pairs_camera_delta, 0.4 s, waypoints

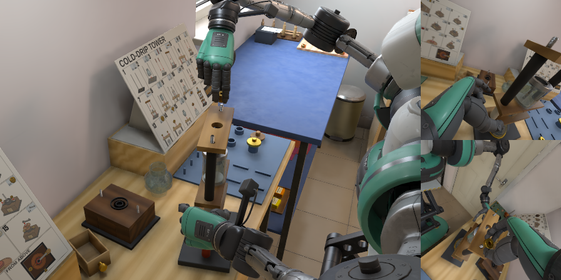R 25 -103 852, -5 83 56, -15 55 -82, 16, tips 14 30 125, 25 61 126, 6 62 125, -10 43 56, -22 42 51. L -11 152 823, 11 -1 99, 99 13 -11, 48, tips 15 -3 125, 15 -90 125, 6 -44 75, -10 -40 66, -21 -39 60. Base. Camera 1565, 4 -83 -55

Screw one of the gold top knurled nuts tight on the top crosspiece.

R: position x=+1 y=+3 z=+2 rotation rx=-0.4 ry=-0.1 rz=+0.2 grip=-15 thumb thumb_x=+3 thumb_y=+10 thumb_z=-2 index index_x=-3 index_y=-8 index_z=-2 middle middle_x=+0 middle_y=-4 middle_z=-2 ring ring_x=+0 ring_y=+0 ring_z=+0 little little_x=+0 little_y=+0 little_z=+0 | L: position x=+0 y=+0 z=+0 grip=+1 thumb thumb_x=+0 thumb_y=+0 thumb_z=+0 index index_x=+0 index_y=+0 index_z=+0 middle middle_x=+1 middle_y=+0 middle_z=+0 ring ring_x=+0 ring_y=+0 ring_z=+0 little little_x=+0 little_y=+0 little_z=+0 | base forward=+0 left=+0 turn_left=+0.0
